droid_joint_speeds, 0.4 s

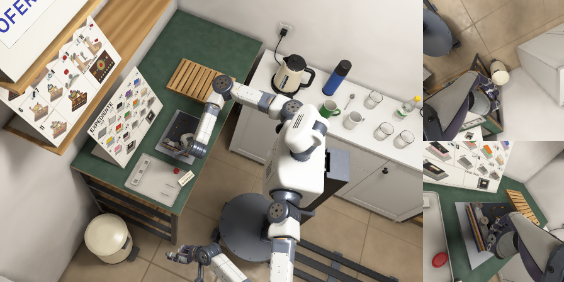R joints 76 24 -99 104 52 -110 141, 503 -127 90, -1 -2 -100, 48 -88 2, 16, tips 15 31 124, 24 62 125, 6 63 125, -10 43 56, -22 42 51. L joints 44 95 -70 131 46 -43 -124, 463 404 159, 95 -3 -31, 31 1 95, 10, tips 15 -34 124, 24 -59 125, 7 -60 125, -10 -40 66, -21 -39 59. Torso joints 777. Camera 397 646 1703, -1 -46 -89, -98 -17 10

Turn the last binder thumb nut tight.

[0.00, -0.01, -0.01, -0.01, 0.01, 0.00, 0.02, 0.99, -0.001, 0.005, 0.000, 0.000, 0.000, 0.000, 0.001, 0.002, 0.002, 0.000, 0.000, 0.000, 0.000, 0.000, 0.000, 0.00, 0.00, 0.00, -0.01, 0.00, 0.01, 0.00, 0.90, 0.000, 0.000, 0.000, 0.000, 0.000, 0.000, 0.000, 0.000, 0.000, 0.000, 0.000, 0.000, 0.000, 0.000, 0.000, 0.001]
